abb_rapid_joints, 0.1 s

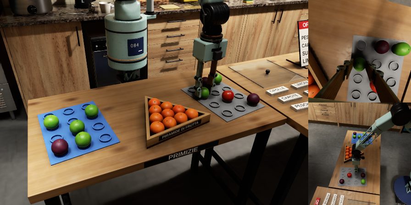R joints 3 51 96 0 33 0, 853 -49 45, 0 0 -100, 6 100 0, 50. Torso joints 149. Base. Camera 1545 -789 591, -70 47 -53, 55 84 2
MoveAbsJ [3.5,50.8,96.3,0.5,33.0,-0.2], vmax, fine, tool0;
g_MoveTo 50.3;
Set_torso [149.1];
Set_base [0.0,0.0,0.0];

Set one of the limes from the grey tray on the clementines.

MoveAbsJ [3.6,49.6,96.1,0.5,34.3,-0.3], vmax, fine, tool0;
g_MoveTo 48.3;
Set_base [0.1,0.2,0.0];
